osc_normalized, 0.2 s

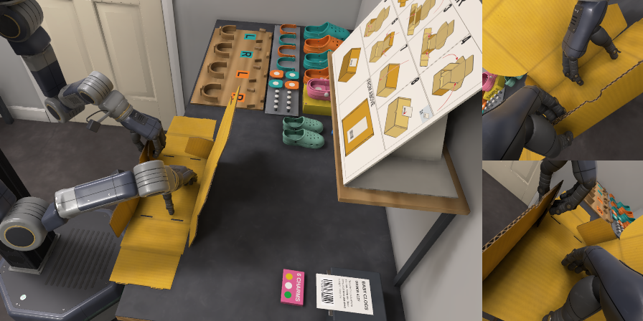R 527 -45 796, 7 0 -100, 5 100 1, 85, tips 15 -3 125, 21 97 125, 4 97 125, -12 98 122, -27 98 105. L 430 70 832, 5 -1 -100, -100 6 -5, 8, tips 14 -31 123, 21 -57 124, 4 -51 125, -12 -52 122, -27 -54 109. Base. Camera 759 -646 1618, -6 68 -73, 99 12 2

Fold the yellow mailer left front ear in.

[0.000, 0.000, 0.000, 0.000, 0.000, 0.000, -0.70, 0.000, -0.008, 0.001, 0.000, 0.000, 0.000, 0.000, 0.000, 0.000, 0.000, 0.000, 0.000, 0.000, 0.000, 0.000, 0.013, 0.016, 0.001, 0.005, 0.017, 0.030, 0.76, -0.005, 0.018, -0.001, 0.000, -0.013, -0.005, -0.001, -0.024, 0.002, 0.000, -0.021, 0.000, 0.000, -0.021, 0.000, 0.000, 0.000, 0.000]
